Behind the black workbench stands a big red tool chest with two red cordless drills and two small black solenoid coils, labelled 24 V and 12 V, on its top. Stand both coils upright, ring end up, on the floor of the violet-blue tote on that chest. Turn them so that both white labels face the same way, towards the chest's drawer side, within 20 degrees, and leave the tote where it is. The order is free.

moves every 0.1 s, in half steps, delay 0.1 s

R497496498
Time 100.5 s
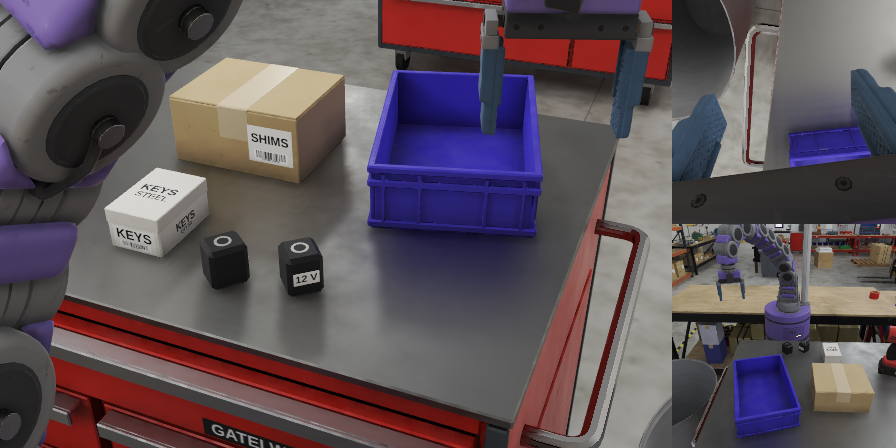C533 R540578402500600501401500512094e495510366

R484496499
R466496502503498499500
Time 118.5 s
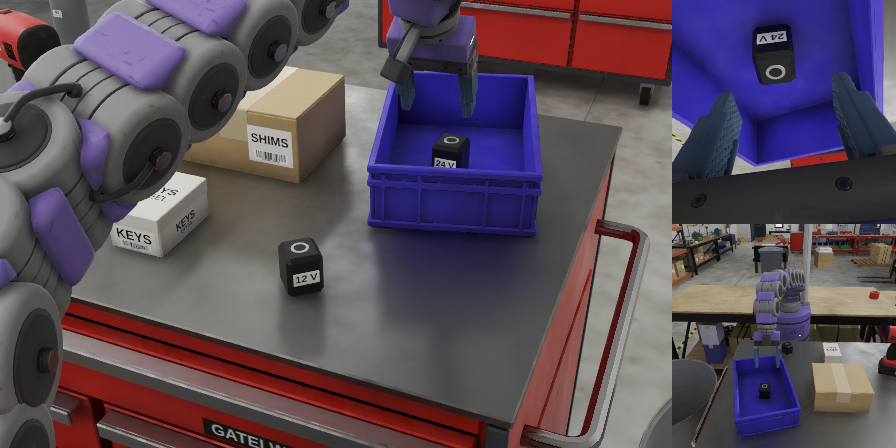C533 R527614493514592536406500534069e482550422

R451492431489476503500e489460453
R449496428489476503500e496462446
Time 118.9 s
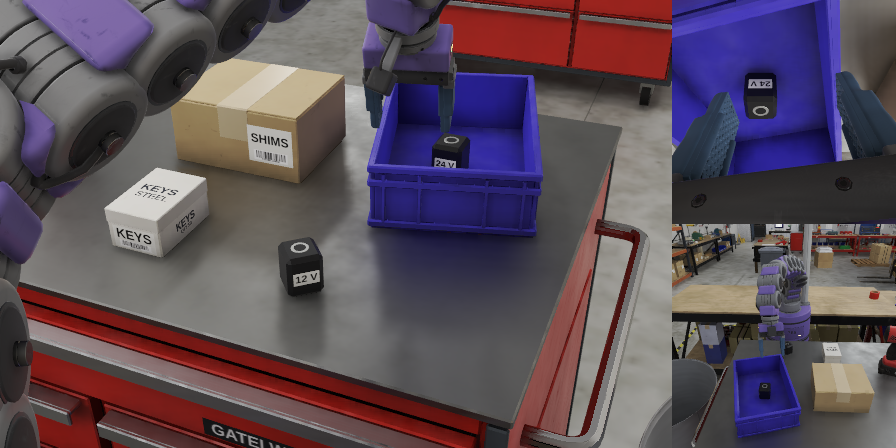C533 R516614479506595532402501518078e482539407

R435496407486470503506
R435496405485468502500
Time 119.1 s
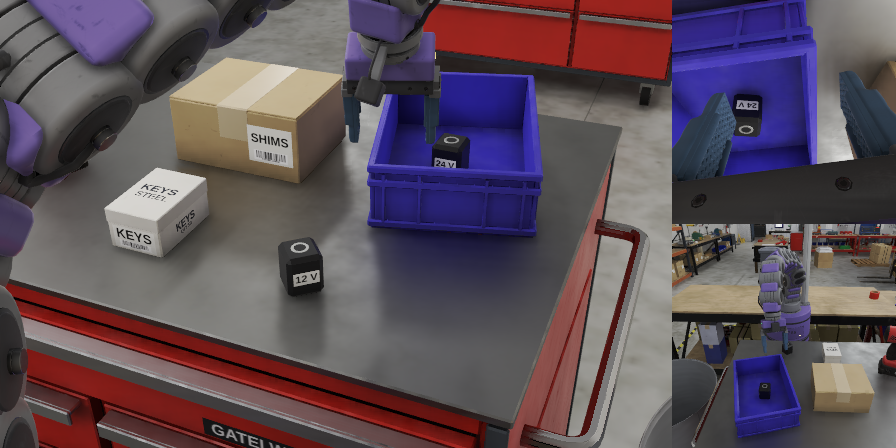C533 R509613470503596529400501507083e484533398

R435498407486468503505
R435500407486468503500
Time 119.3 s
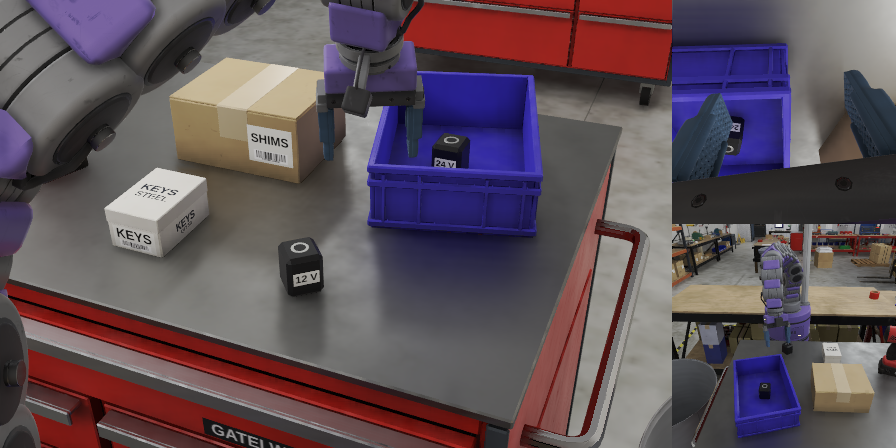C533 R502613460501597525400502495089e484530390

R439506409487470501504
R442516416488474500500
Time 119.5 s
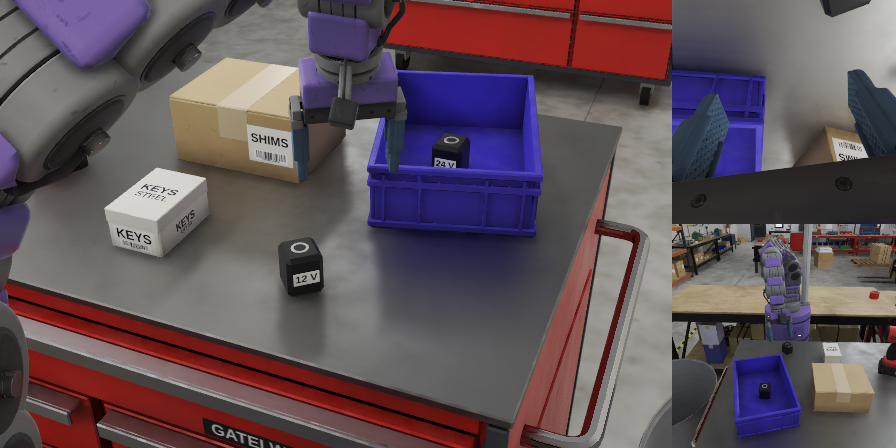C533 R495614450498598520401501483094e484527384

R450524429490480501500
R465536450
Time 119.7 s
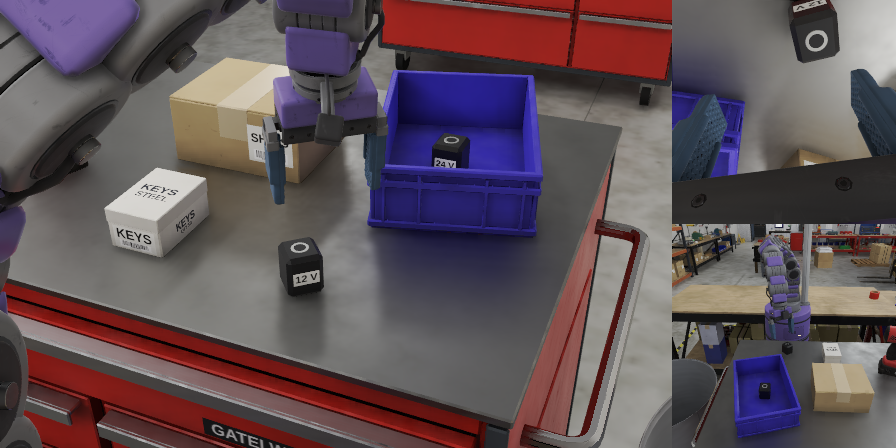C533 R490616442497598517403502474094e483526379

R481534474496496502500
R491518487
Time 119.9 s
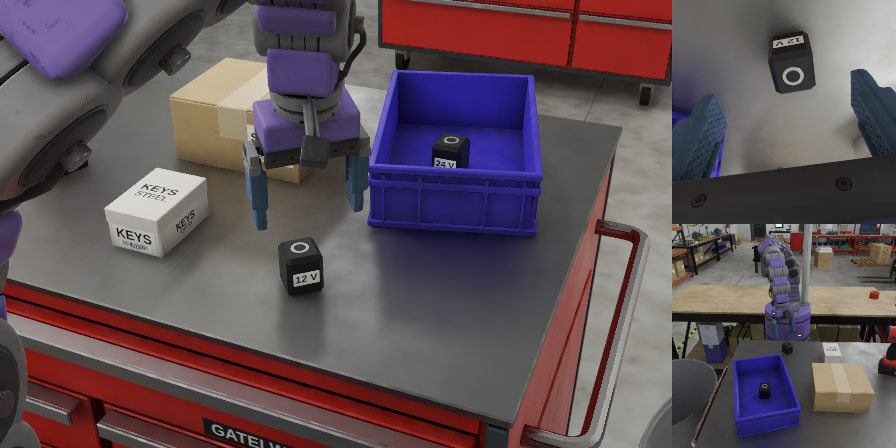C533 R487621438496599515404501472094e483527378

hold
hold
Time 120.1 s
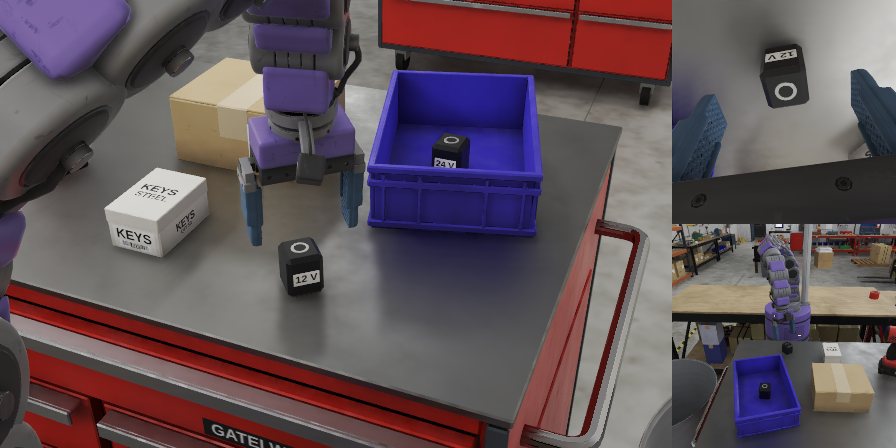C533 R486622437496599515404500471094e484528378

hold
R498498499
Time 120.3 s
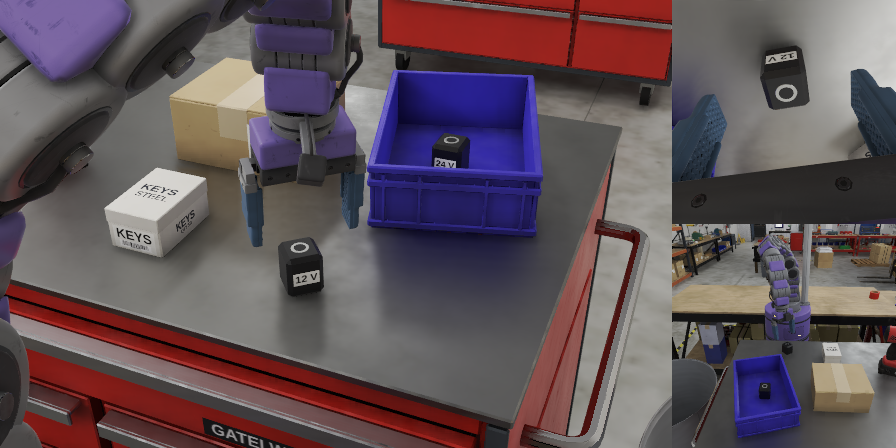C533 R486622437496599515404500471094e484528378

hold
R498498499
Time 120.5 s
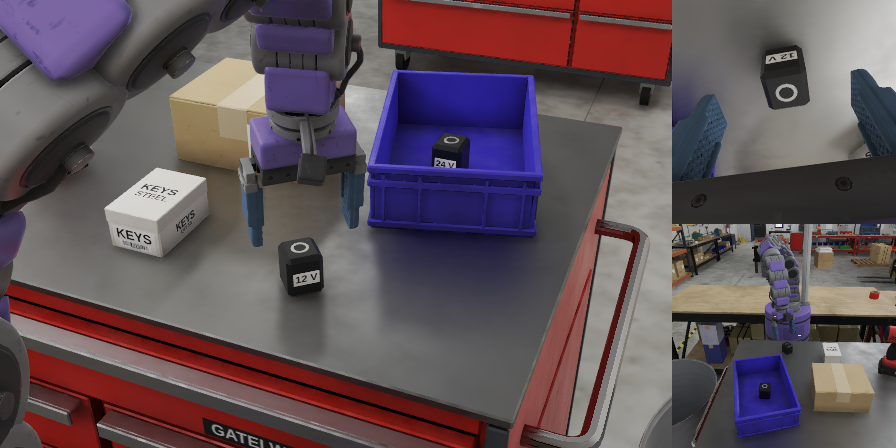C533 R486622437496599515404500471094e484528378

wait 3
R497516508
R494536517
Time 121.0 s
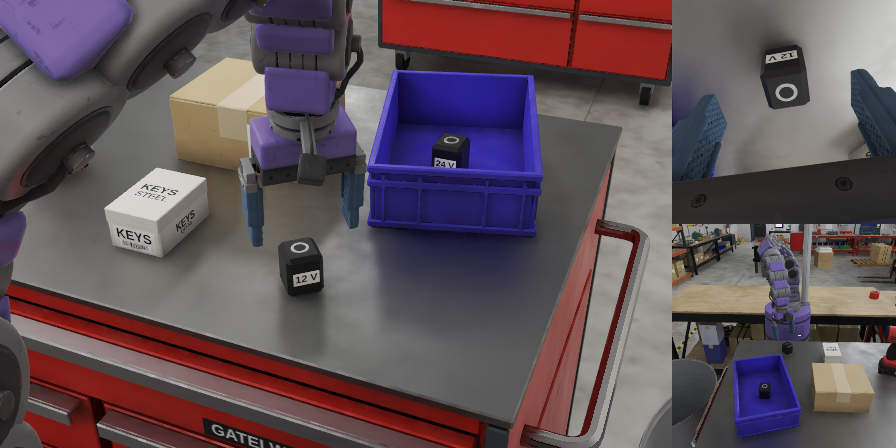C533 R486622437496599515404500471094e484529380

R491550522500498500500
R492552521
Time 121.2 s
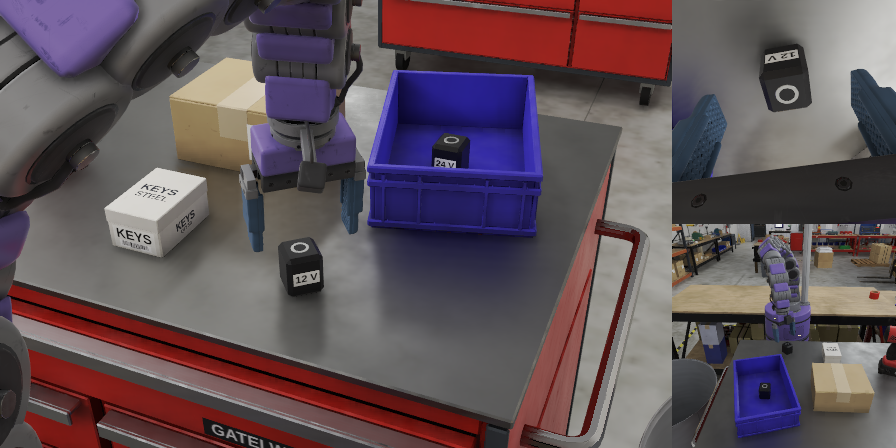C533 R486628440495599514404500471094e484532384

R494546517
R494540510
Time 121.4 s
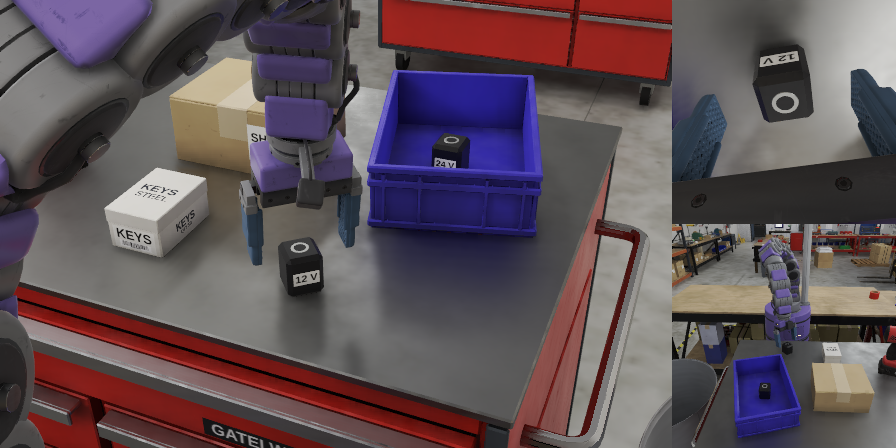C533 R485632442495599514405500470094e484534386

R495532504
R497522501
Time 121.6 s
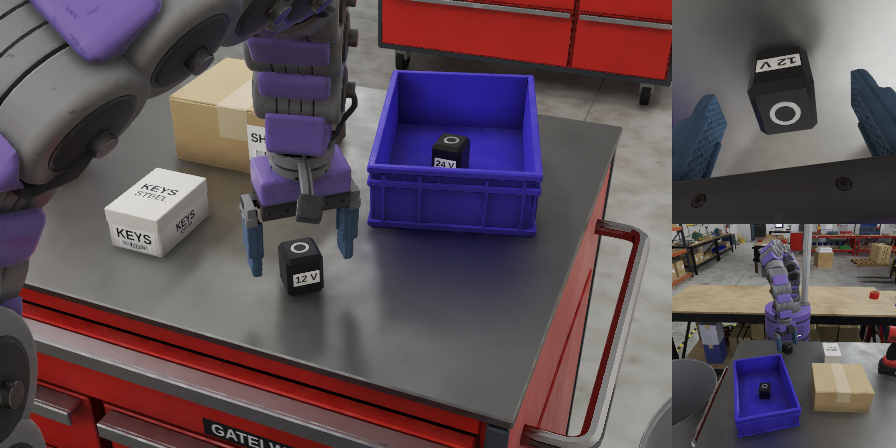C533 R484638444495599514405500470094e484537390

R498510499
hold
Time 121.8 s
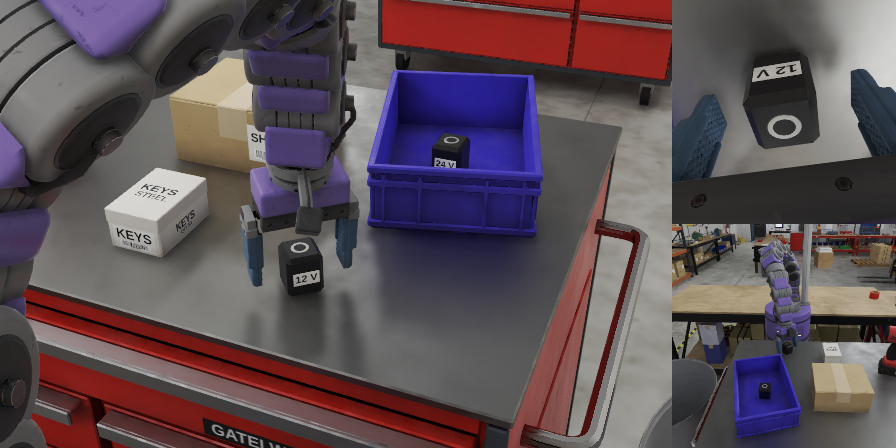C533 R485641444495599515405500470094e485538391

hold
hold
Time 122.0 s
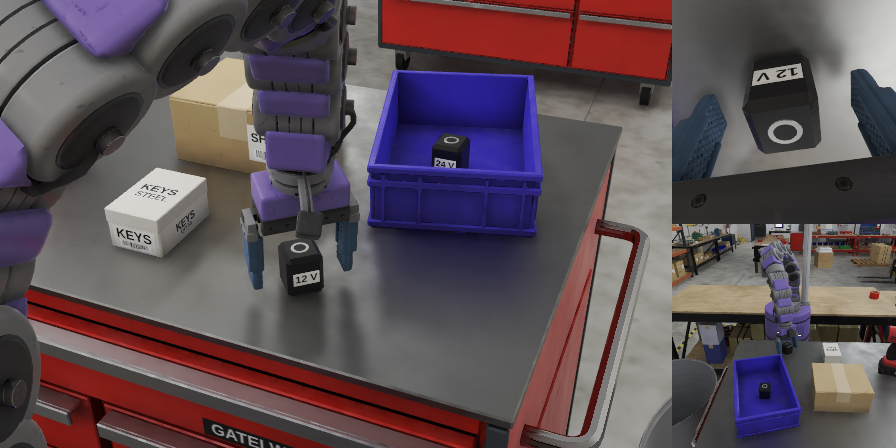C533 R484641444496599515405500470094e485538391

hold
hold
R497496498
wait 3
R499498497500500500460
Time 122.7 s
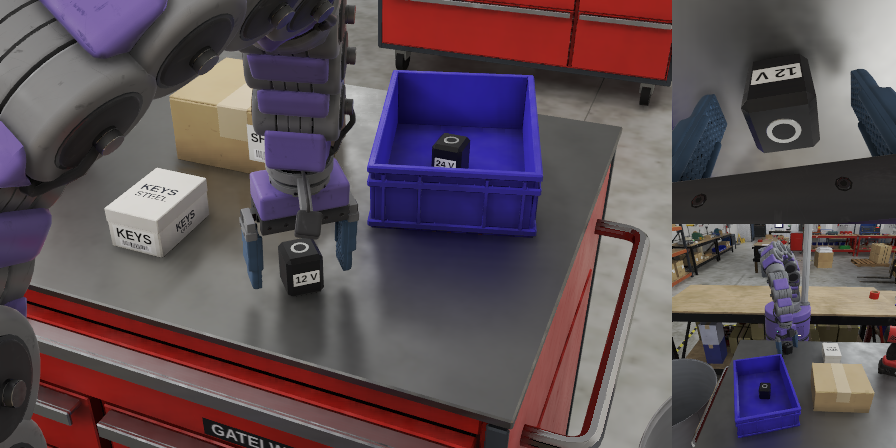C533 R484641444496599515405500470094e484538391

R499496497500500500460
R498496499500500500460
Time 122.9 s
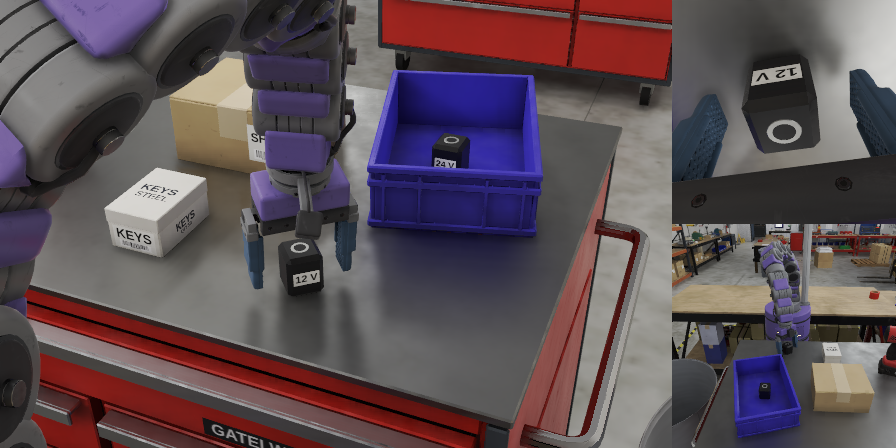C533 R485641444495599515405500470083e485538391

R497496498500500500460
R497498498500500500460
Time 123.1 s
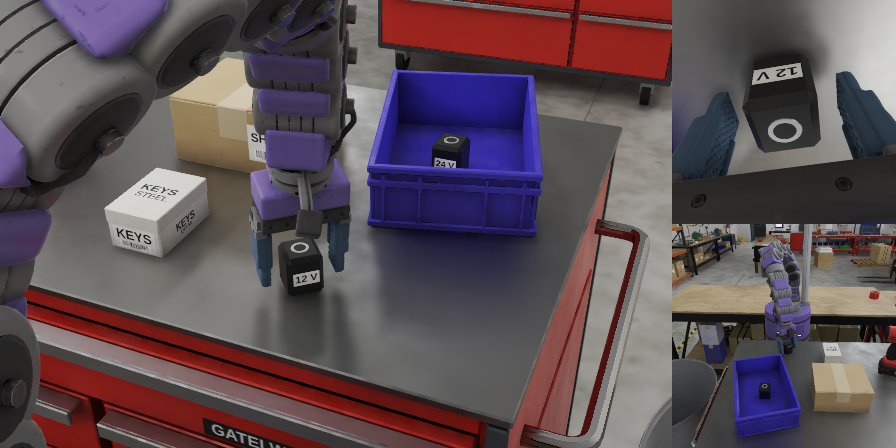C533 R484641444495599514405500470065e485538391

R499498497500500500460
R499498497500500500460
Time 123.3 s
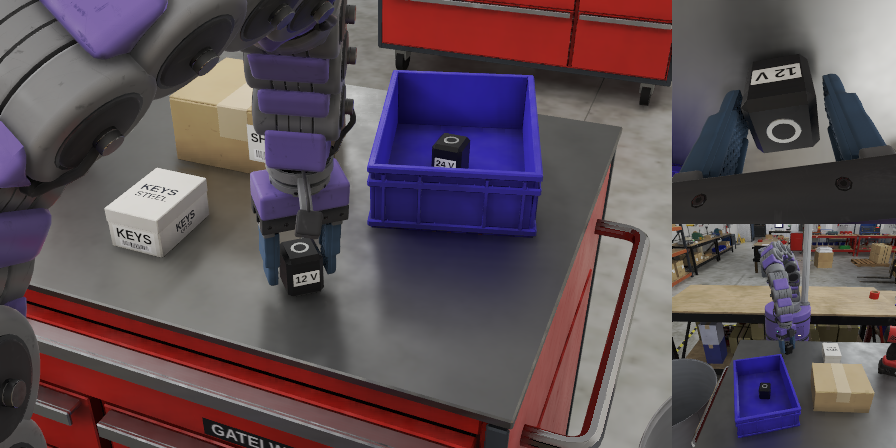C533 R484641444495599514405500470047e485538391

R498496499500500500460
R497496498500500500490
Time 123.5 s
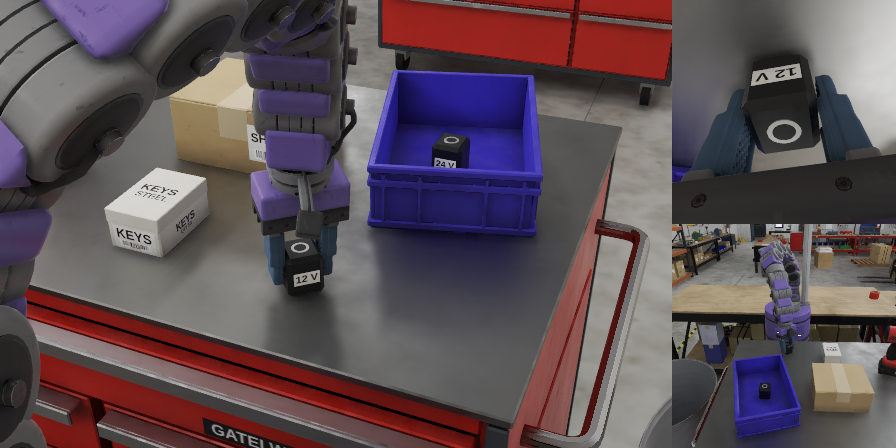C533 R484641444495599514405500470046e485538391

R497496498501500498490
R499486497501500498490
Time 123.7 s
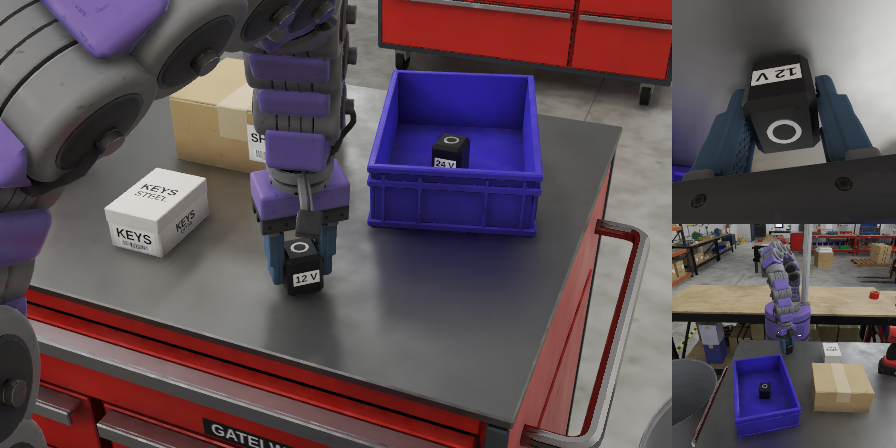C533 R484641444496599515405500470046e484538391

R499464497
R498438499502504501500
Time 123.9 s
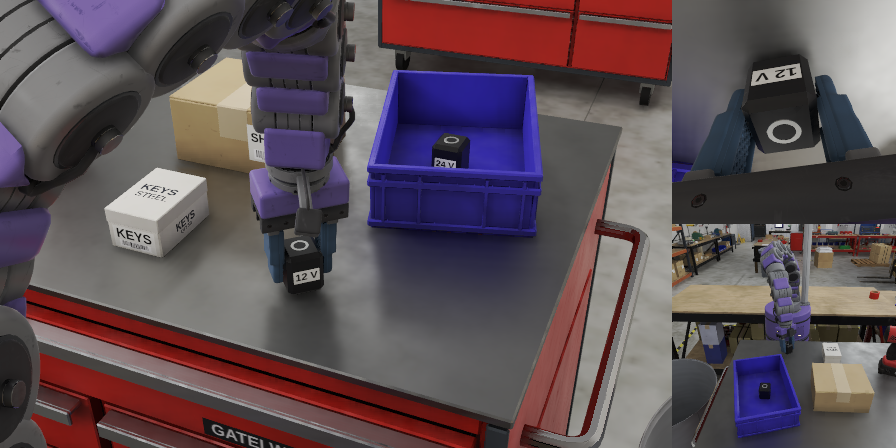C533 R485638444496599515405500470046e484536389

R502414501502510501500
R514402511500518500500
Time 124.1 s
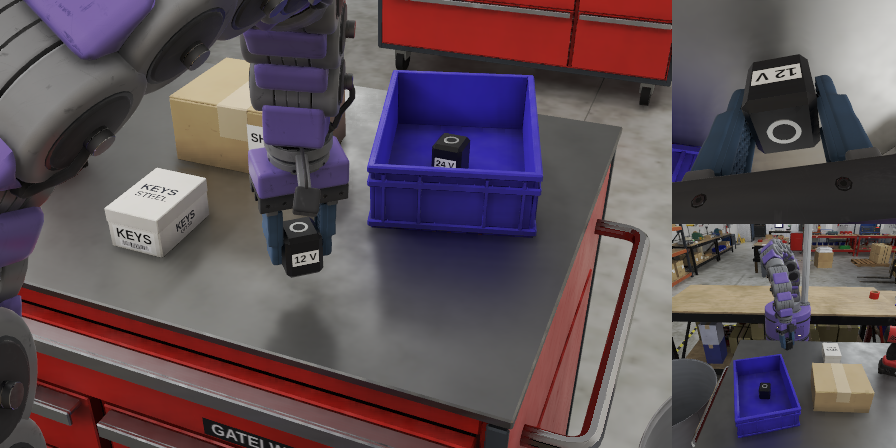C533 R485629444496599516404500474046e483532386

R530402528498528499500
R547422546498534499500
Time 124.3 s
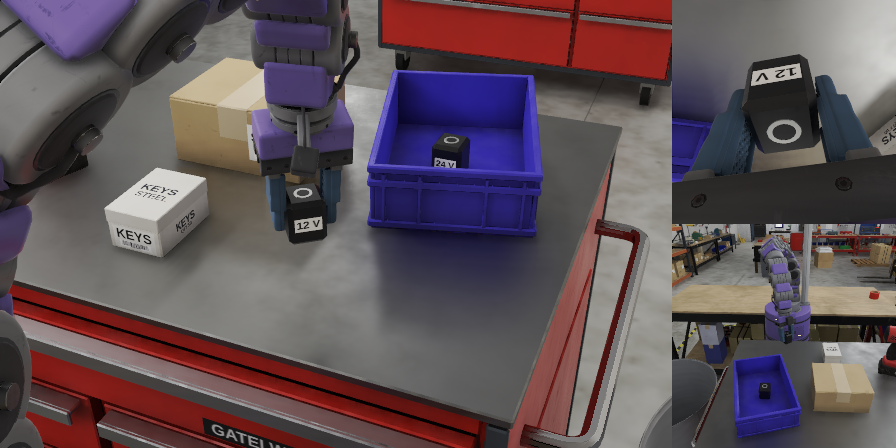C533 R488618446497599515401500483046e481527386

R566452560500536500500
R578476568501538498500
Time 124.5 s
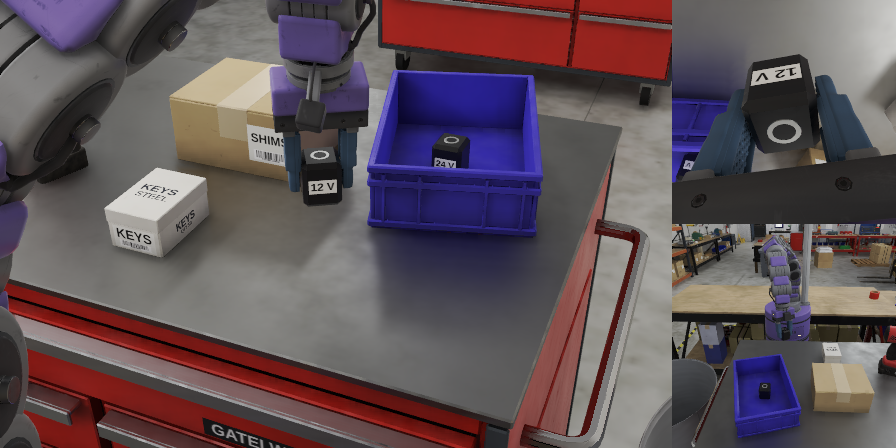C533 R495613453498599515400499496046e481527391

R578492568501536498500
R573498565502534497500
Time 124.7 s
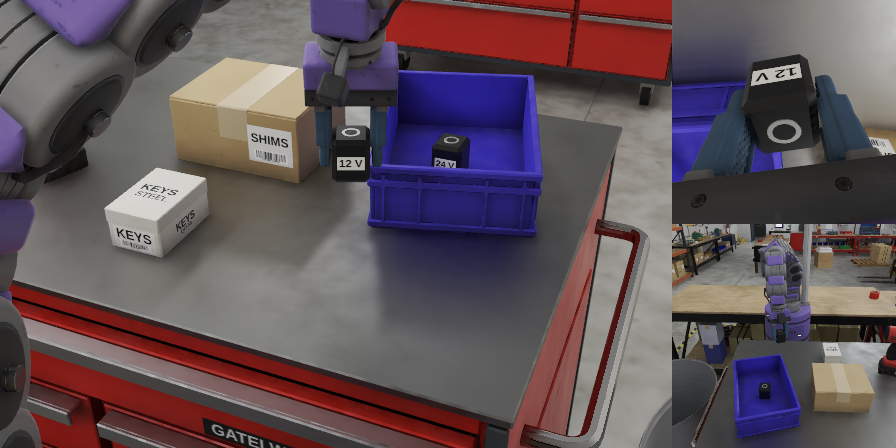C533 R504612460500599515400498510046e481530400

R574498563502534497500e503542582
R570498558500532496500e508546585
